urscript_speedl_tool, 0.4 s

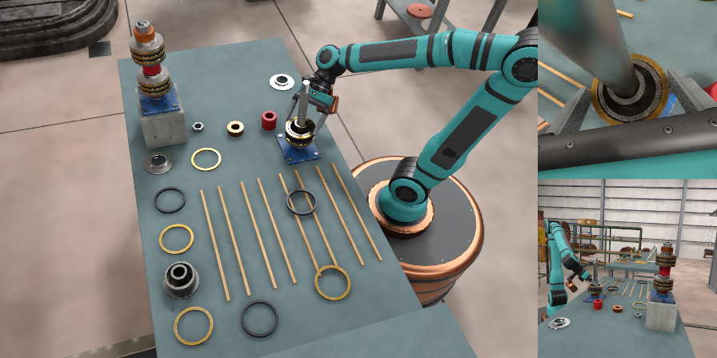R 146 1000 1019, -40 71 -58, -82 1 58, 99. Camera 1111, 3 79 62, 100 -4 0

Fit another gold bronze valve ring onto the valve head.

speedl(in_tool([-0.018, 0.002, 0.017, 0.00, 0.00, 0.00]), a=5)
rq_move(61)
